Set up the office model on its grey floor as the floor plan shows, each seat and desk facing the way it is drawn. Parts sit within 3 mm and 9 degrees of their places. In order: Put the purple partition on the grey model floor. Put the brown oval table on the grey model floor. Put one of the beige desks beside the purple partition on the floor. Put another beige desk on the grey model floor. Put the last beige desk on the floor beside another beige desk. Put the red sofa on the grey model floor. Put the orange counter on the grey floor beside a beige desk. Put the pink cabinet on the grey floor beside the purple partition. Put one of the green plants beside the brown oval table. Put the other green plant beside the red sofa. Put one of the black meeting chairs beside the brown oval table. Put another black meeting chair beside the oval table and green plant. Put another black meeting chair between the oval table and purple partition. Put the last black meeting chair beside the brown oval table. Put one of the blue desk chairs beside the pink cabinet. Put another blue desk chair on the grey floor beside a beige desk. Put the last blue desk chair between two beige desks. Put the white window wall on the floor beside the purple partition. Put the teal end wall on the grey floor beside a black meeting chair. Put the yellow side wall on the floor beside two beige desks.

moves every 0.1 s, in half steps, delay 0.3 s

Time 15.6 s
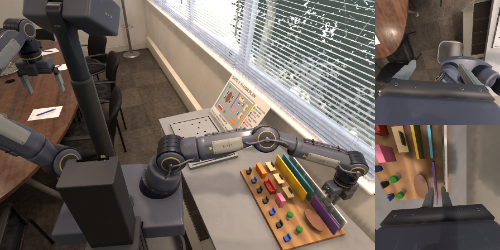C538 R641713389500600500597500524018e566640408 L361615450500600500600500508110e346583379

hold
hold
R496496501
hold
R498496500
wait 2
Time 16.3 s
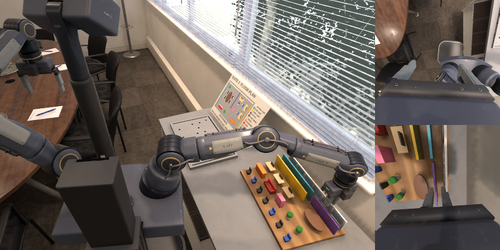C538 R641712390500600500597500524018e566639409 L361614450500600500600500508110e346583379

hold
hold
hold
R496484497
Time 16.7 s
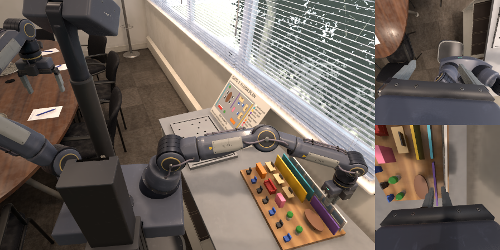C538 R641712389500600500597500524018e566640408 L361615450500600500600500508110e346583379

R495476493
R494494487500502500500
R492518485
R493526489500502500500
R497520495
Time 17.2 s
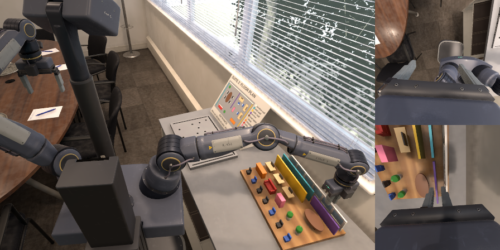C538 R640710388500600500597500524018e566638408 L361615450500600500600500508110e346583379

R498512500
R498504500
hold
hold
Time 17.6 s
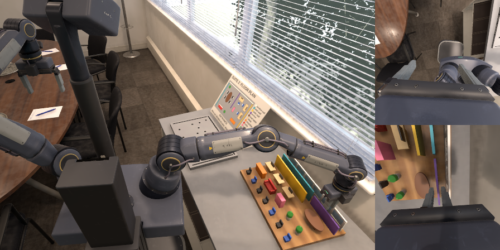C538 R639715387500600500597500523018e566639408 L361614450500600500600500508110e346583379

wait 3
R498514500
R498532498
R498548498
R500550500
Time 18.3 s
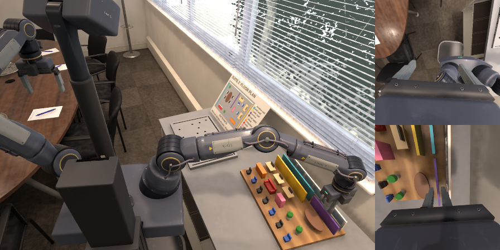C538 R640715387500600500597500523018e566640408 L361615450500600500600500508110e346583379

R498540500
R498526500
R498512500
hold
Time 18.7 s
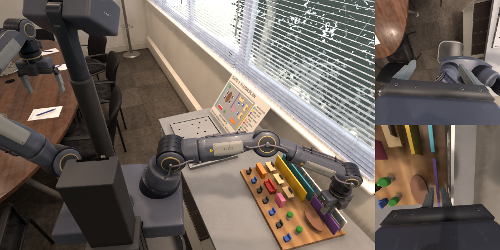C538 R640725387500600500597500523018e567645407 L361614450500600500600500508110e346583379

hold
hold
R498498500500500500482
hold
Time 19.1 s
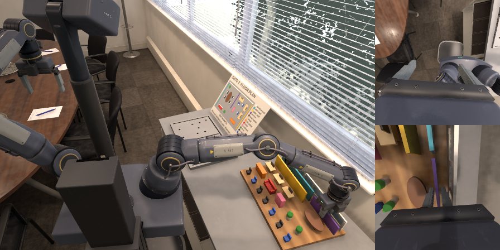C538 R640728386500600500597500523018e567648407 L361615450500600500600500508110e346583379

hold
hold
hold
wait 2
R498496500
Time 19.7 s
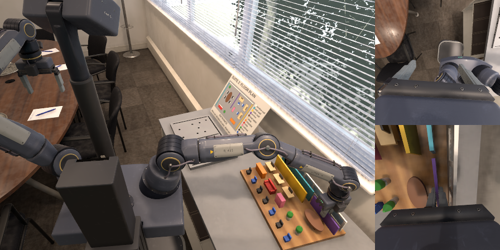C538 R640728386500600500597500523006e567648407 L361615450500600500600500508110e346583379

R498486500
R498472500
R498446500
R500418500
R495396507
R484386516e482428526
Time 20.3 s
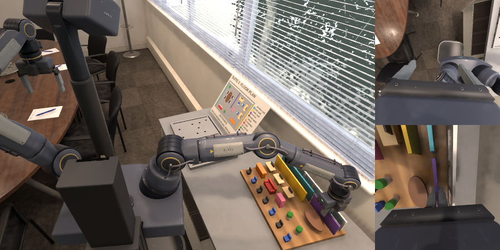C538 R639725386500600500597500523006e567644407 L361614450500600500600500508110e346583379

R467402538500502500500
R445438565500504500500
R426470587500510500500
R416488596500520502500
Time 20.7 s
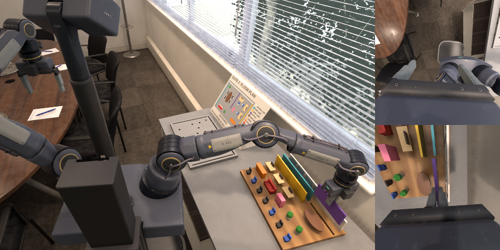C538 R638703389500600500597500523006e562628413 L361614450500600500600500508110e346583379

R416496598500528502500
R416498598500534502500
R416498596500536500500e434446552
R414498597500536500500e433452547
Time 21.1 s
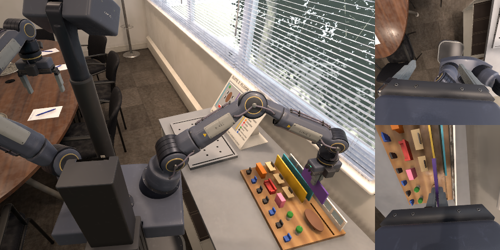C538 R624697405501600500599499515006e553612425 L361615451500600500600500509110e346583379

R417498594500536502500
R418498596500536502500
R418498596500536502500
R416498596500536500500
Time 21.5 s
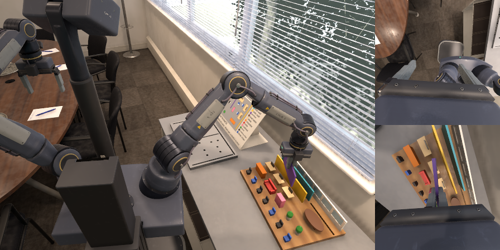C538 R606697427501600500599499488006e538600437 L361615451500600500600500508110e346583379

R416500596500538500500
R419498594502538500500e443486535
R418498598502538500500
R416498598500536502500
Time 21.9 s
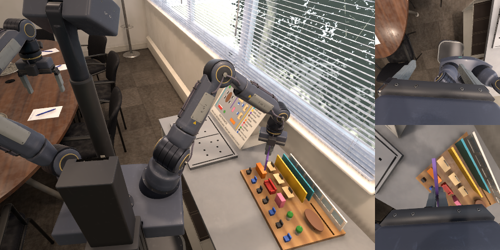C538 R586697450501600500591499459006e522591444 L361615451500600500600500508110e346583379

R416500598500538502500
R419498594500538500500
R419498594502536500500
R418498596502536500500e434516543
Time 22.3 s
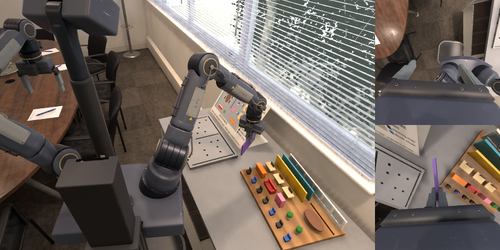C538 R570697469500600500578500437006e512590450 L361615451500600500600500508110e346583379

R418498596500536500500
R418498596500536500500
R418500598502532500500
R421504594502524500500
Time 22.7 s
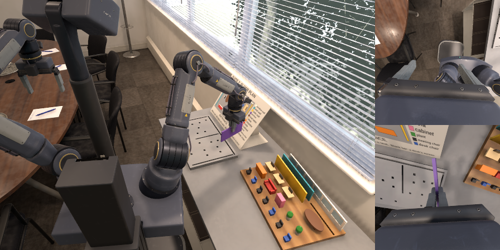C538 R550697493500600500555500416006e494593461 L361615451500600500600500508110e346583379

R424524587502518502500
R438556572e463556547
R462580545500502500500e479562548
R483590520
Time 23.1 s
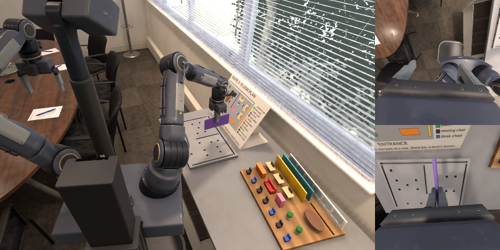C538 R533698514501600500536500407006e482600470 L361615451500600500600500508110e346583379

R498582502
R503556496
R503532496
R500512498
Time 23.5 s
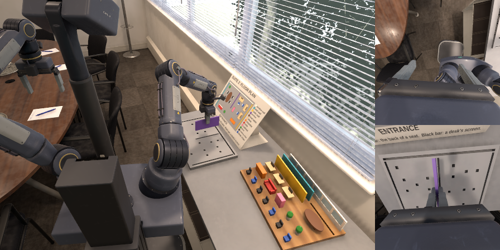C538 R525715523500600499533499406006e480612479 L361615451500600500600500508110e346583379

R500502498
hold
hold
hold
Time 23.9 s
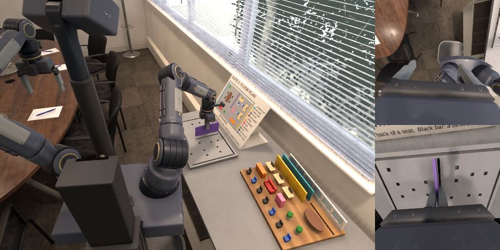C538 R525722523500600500534500406006e481614480 L361615451500600500600500508110e346583379

hold
R503498496
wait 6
R501502492500502500500
R502506488
R501506490
R501504492502502500500
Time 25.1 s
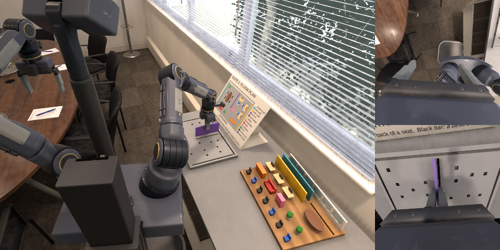C538 R526722523500600500534500406006e481614480 L361615451500600500600500508110e346583379

hold
hold
hold
R500500498
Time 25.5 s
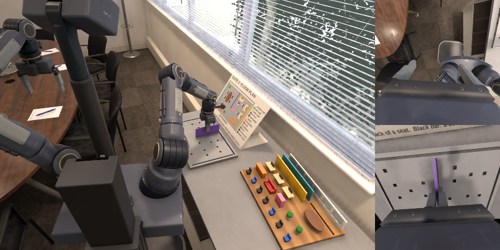C538 R526723521500600500532500405006e482614480 L361615451500600500600500508110e346583379

hold
hold
hold
R500500500501500496500
R500504500501500492500
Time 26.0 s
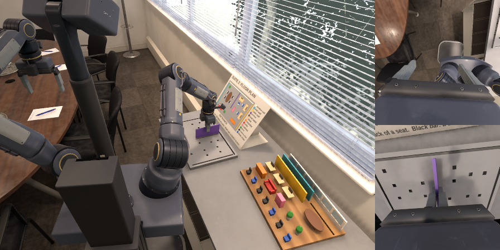C538 R526723521500600500532500405006e482614480 L361615451500600500600500508110e346583379

R498506500503500492500
R496506497503500494500
R495506495
R495504495
R496502497499500504500
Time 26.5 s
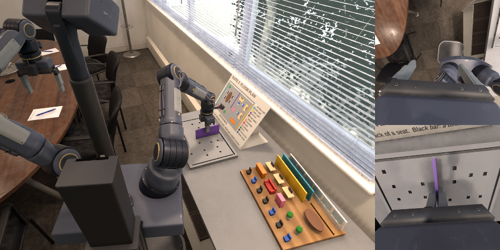C538 R526725521505600502532500405006e479615480 L361615451500600500600500508110e346583379

R496504497497498506500
R498510498497500508500
R498512498497500508500
R500512498
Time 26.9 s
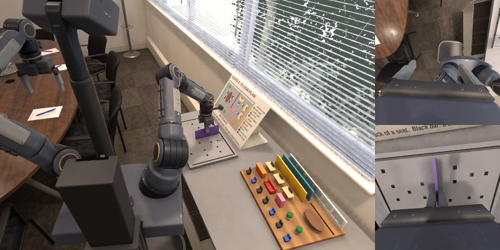C538 R525726520505600502532500405006e479615480 L361615451500600500600500508110e346583379

R500510498499500504500
hold
hold
hold
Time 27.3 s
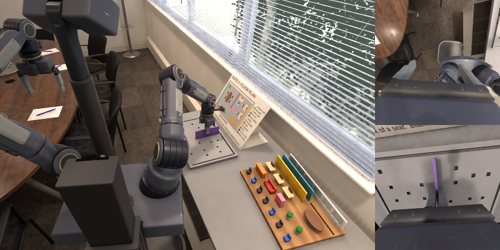C538 R526728521501600500532500405006e482617481 L361615451500600500600500508110e346583379

R500500498500500500513
hold
hold
hold
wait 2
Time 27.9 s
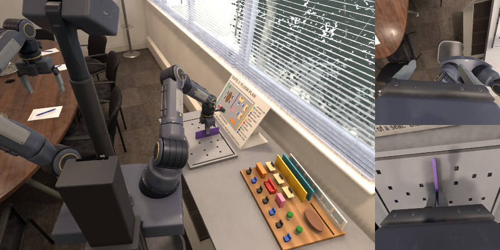C538 R526728521500600500532500405006e482617481 L361615451500600500600500508110e346583379

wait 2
R500480500
R503460496
R513446478e497464479
R530442456500498500500e508456473
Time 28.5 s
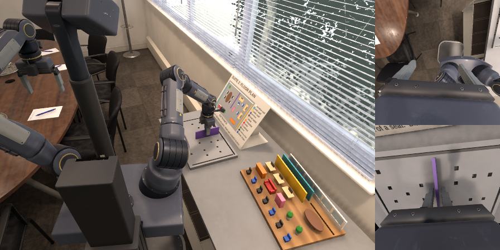C538 R526728521500600500532500405019e482616481 L361615451500600500600500508110e346583379

R552460428500494500500e530456470
R568484404500488500500e552462471
R577498393500478500500
R579500392500468500500
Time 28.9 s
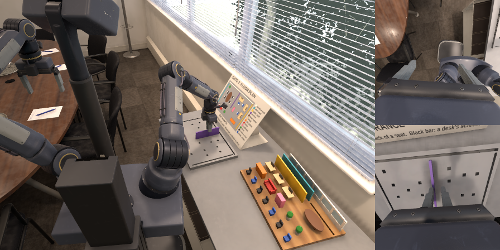C538 R530717514501600500533500406019e485607475 L361615451500600500600500508110e346583379

R577498393498462500500
R577498391498462500500
R575500393500462500500
R575498393500460500500
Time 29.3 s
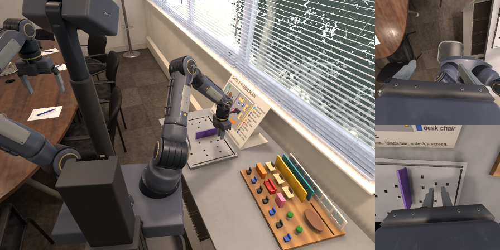C538 R547717492500600501550500414019e501600467 L361615451500600500600500508110e346583379

R575498395500460500500e567494453
R577498393500460500500
R575498395500460500500
R575498393500460498500
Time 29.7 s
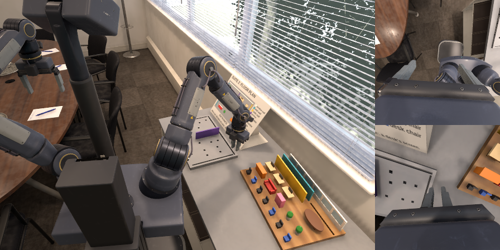C538 R561717472500600500571500429019e514597458 L361615451500600500600500508110e346583379

R575498395500460498500
R575498395498462500500
R577498391498460500500
R575500393500460500500
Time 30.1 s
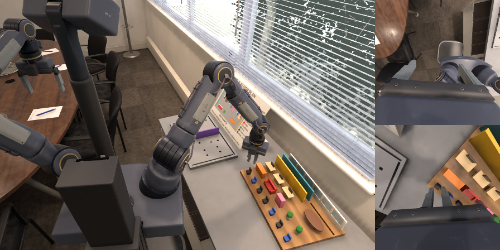C538 R578717448500600501589500454019e529597446 L361615451500600500600500508110e346583379

R575500391500460500500e555534455
R573500395500462498500e550538456
R575498391500462498500
R575498393500462500500
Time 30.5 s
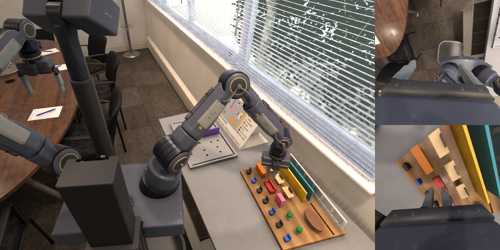C538 R597717423499600500599501485019e544604433 L361615451500600500600500508110e346583379

R575500395500468500500
R572504399500476498500
R565516408500486498500
R553528424500494498500
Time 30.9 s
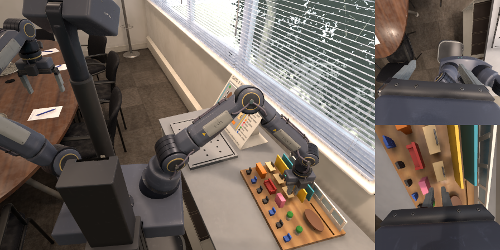C538 R614717400499600500599501514019e555615420 L361615450500600500600500508110e346583379

R530534460500498498500
R510530483
R500516500
hold
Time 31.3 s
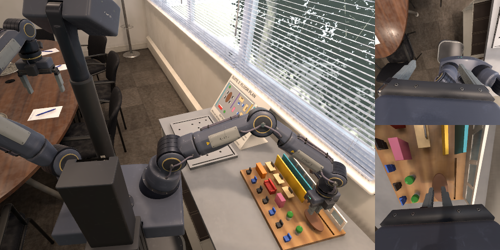C538 R627721381499600500597501523019e563629409 L361614450500600500600500508110e346583379

hold
hold
hold
R498498500
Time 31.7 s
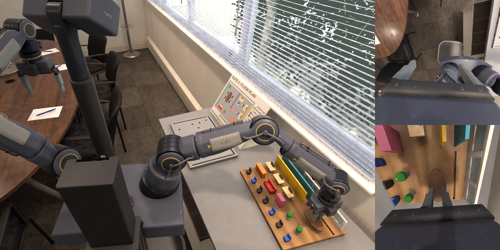C538 R627725381500600500597500523019e564630409 L361615450500600500600500508110e346583379

hold
R496498501
hold
hold
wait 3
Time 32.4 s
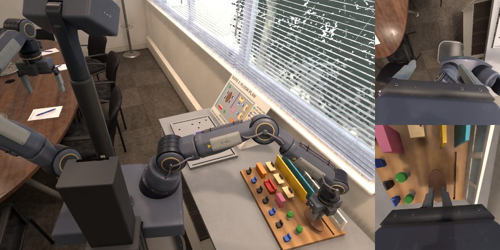C538 R627725381500600500597500523019e563630409 L361614450500600500600500508110e346583379

hold
R498498500500500500540
R498498500500500500540
R498498500500500500540
R498498500500500500540
R498498500500500500539
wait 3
R500506500
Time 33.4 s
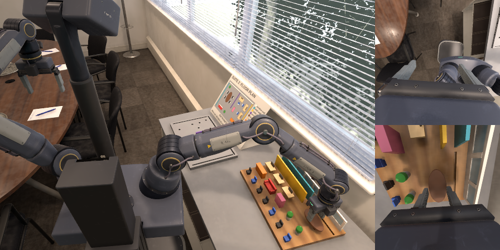C538 R627725381500600500597500523054e563630409 L361614450500600500600500508110e346583379

R500522500
R498530502
R498530500
R498518500
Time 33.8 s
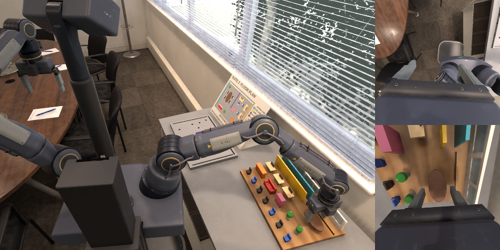C538 R627726381500600500597500523064e564632409 L361615450500600500600500508110e346583379

R498508500
hold
R498498500
hold
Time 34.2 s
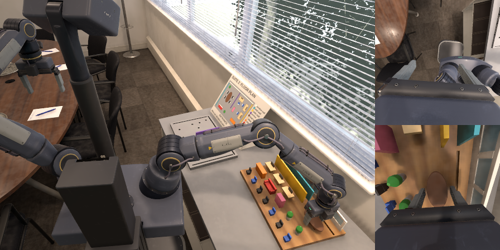C538 R627732381500600500597500523064e565634408 L361614450500600500600500508110e346583379

R498498500500500500460
R498498500500500500460
R498498500500500500460
hold
R498498500500500498460
R498498500500500498460
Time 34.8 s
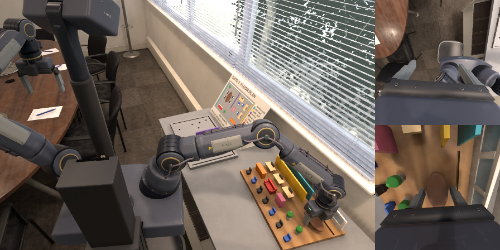C538 R627732381500600500597500523064e565634408 L361614450500600500600500508110e346583379

R498498500500500500490
R500498500500500500490
R500496500500500500490
hold
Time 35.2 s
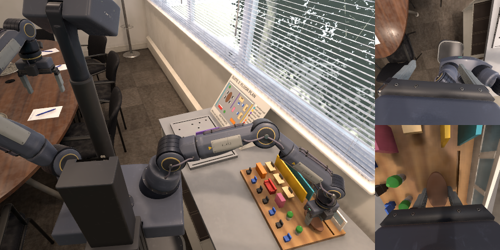C538 R627732381500600500597500523049e565634408 L361615450500600500600500508110e346583379

R498486500
R498472500
R493450505
R486426516e481446524
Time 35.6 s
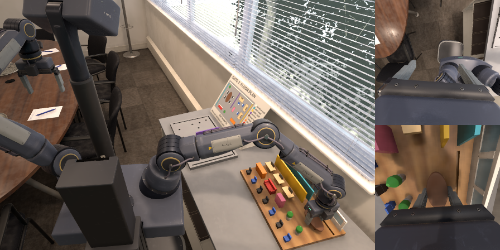C538 R627731381500600500597500523049e565634408 L361614450500600500600500508110e346583379

R470422540
R450438570500504500500
R436460588500510500500
R430478597500516502500
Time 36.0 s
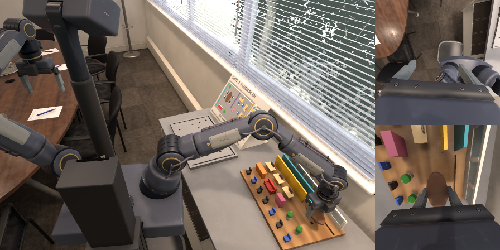C538 R624717386500600500597499523049e560622413 L361614450500600500600500509110e346583379

R426490601500522502500
R426496599500526502500
R426496601500530500500
R428498601500532500500e449466550
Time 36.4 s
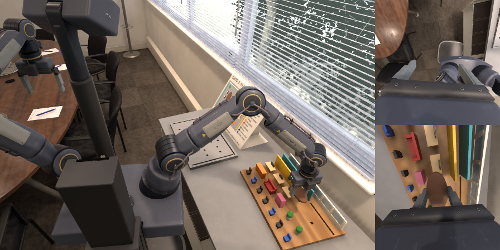C538 R609712406500600500599500512049e549607425 L361615451500600500600500508110e346583379

R428498599500532500500e451472548
R428498601500534500500e450474544
R428498599500534500500e450478540
R428498599502532502500e450484540
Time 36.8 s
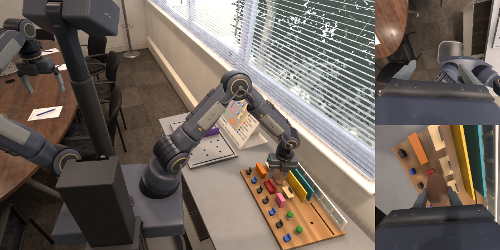C538 R594712428501600500599499488049e538598435 L361615451500600500600500508110e346583379

R428498601502532502500
R430500597500532500500
R428500601500534500500
R428498599500532500500
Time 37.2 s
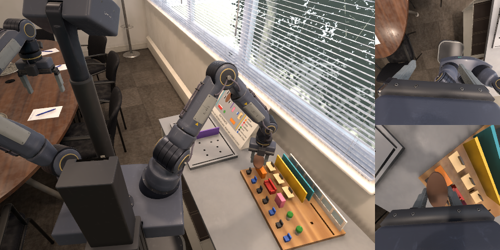C538 R578712450500600500593500464049e527594444 L361615451500600500600500508110e346583379

R430498597500532500500
R428498599502534500500
R428498601502534500500e434512554
R428498599500532500500
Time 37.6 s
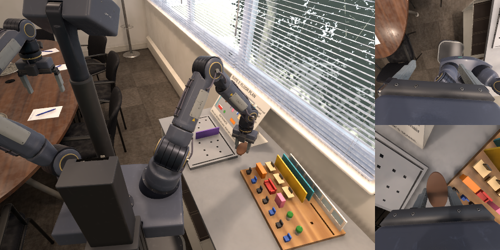C538 R563712472501600499582499442049e514594454 L361615451500600500600500508110e346583379

R428500601500532500500
R428500597502532500500
R428498597502534500500
R430498597502534500500
